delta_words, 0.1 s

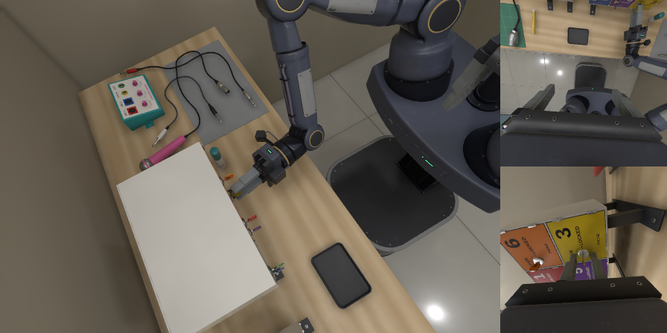R -103 643 219, -76 -3 -65, 5 99 -10, 26. L 228 294 148, 0 100 0, -48 0 88, 110. Camera 1563, -11 91 40, 99 11 0

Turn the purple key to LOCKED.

R right 11 down 1 away 5 tipaway 2 tipleft 1 L right 0
